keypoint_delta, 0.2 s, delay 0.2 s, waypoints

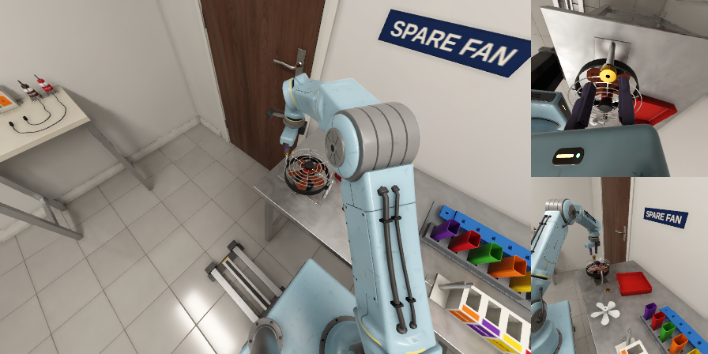R 92 504 498, -1 100 0, 35 0 94, 35. Camera 661, 0 83 56, 100 0 0

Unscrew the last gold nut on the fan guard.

R499526496500500500500500500
